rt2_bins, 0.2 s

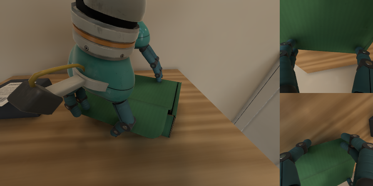R 318 130 78, 7 34 -94, 21 91 35, 66, tips 0 -43 145, 12 40 147, -12 40 147. L 511 95 93, 21 -5 -98, 15 99 -2, 126, tips 0 76 145, 12 -75 146, -12 -74 147. Base. Head 12 35. Camera 193 18 240, 80 17 -57, 21 -98 0

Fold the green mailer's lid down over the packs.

0 137 126 138 128 125 135 127 128 129 128 128 128 128 128 128 128 128 128 128 128 128 128 15 128 127 128 128 129 128 128 128 128 128 128 128 128 128
